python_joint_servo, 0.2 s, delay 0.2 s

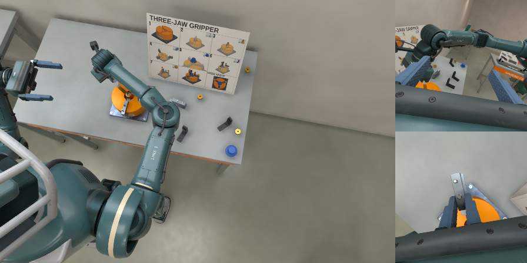R joints 80 4 -85 68 -102 68 7, 548 96 159, 20 32 -93, 84 -54 -1, 16. L joints 19 25 14 121 -72 85 -30, 393 160 362, 18 -98 -7, -98 -18 11, 110. Torso joints 491. Base. Camera 150 -385 1079, 25 7 -97, 23 -97 -1
right.servo_j([1.403, 0.068, -1.490, 1.185, -1.788, 1.190, 0.122])
right.gripper.move(0.016)
left.servo_j([0.334, 0.434, 0.242, 2.109, -1.264, 1.490, -0.521])
left.gripper.move(0.110)
torso.move(0.491)
base.move(0.000, 0.000, 0.000)

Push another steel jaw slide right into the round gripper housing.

right.servo_j([1.333, -0.058, -1.502, 0.958, -1.771, 1.108, -0.080])
right.gripper.move(0.001)
left.servo_j([0.333, 0.434, 0.243, 2.109, -1.263, 1.491, -0.522])
